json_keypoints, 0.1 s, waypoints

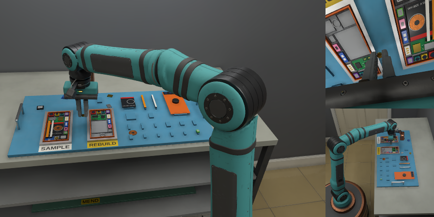R 551 438 60, 1 0 -100, 5 100 0, 10. Camera -384 334 710, 82 -17 -55, -15 -99 8
{"arm": {"points": [550.3, 437.7, 180.4, 550.3, 422.9, 60.3, 551.8, 453.4, 60.4]}}

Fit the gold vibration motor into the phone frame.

{"arm": {"points": [502.5, 393.8, 176.1, 502.4, 380.1, 56.1, 501.7, 408.3, 56.2]}}
